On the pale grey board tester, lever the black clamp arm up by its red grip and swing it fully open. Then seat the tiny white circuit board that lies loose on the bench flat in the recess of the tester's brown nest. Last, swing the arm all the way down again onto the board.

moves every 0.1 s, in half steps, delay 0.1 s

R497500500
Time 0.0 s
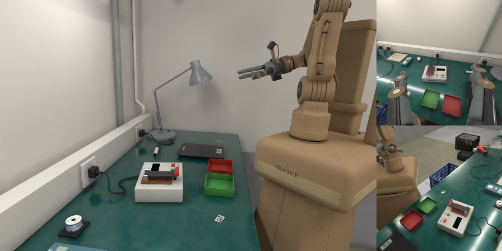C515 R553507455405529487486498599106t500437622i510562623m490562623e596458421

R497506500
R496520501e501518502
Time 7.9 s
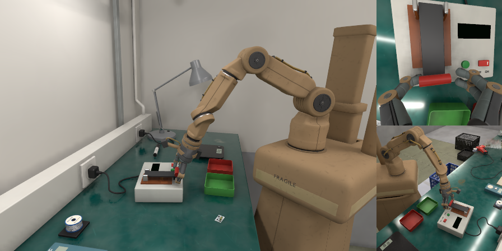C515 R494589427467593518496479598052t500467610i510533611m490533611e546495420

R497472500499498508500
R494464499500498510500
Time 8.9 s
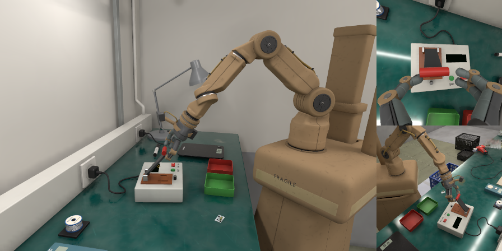C515 R484568427448584516496479598052t500466611i510533611m490533611e553485421

R457478499499498514500
R453482500500496513500
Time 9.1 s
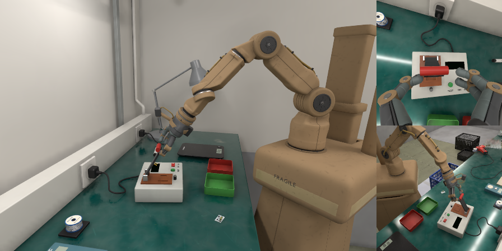C515 R480566426443581515496479598052t500466610i510533611m490533611e553486421

R452486498500496513500
R452492498499498514500
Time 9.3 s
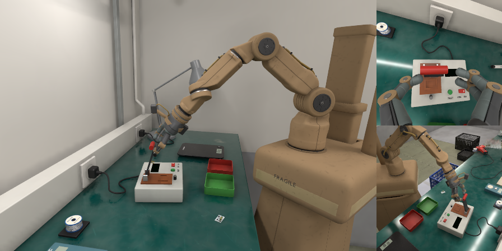C515 R475563426439578514496479598052t500466610i510533611m490533611e552487422

R455496499499498511500
R460500499499498508500
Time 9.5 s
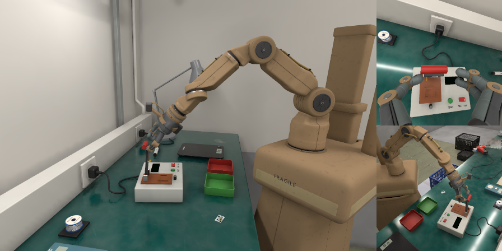C515 R470562426435575513496479598052t500466610i510533611m490533611e550489422

R469502500499498508500
R479502499501498507500
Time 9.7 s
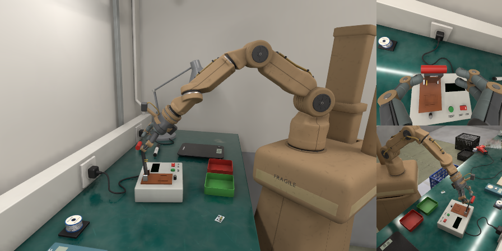C515 R466562426433573513496479598052t500466610i510533611m490533611e548492422

R486500499
R492500499500500503500
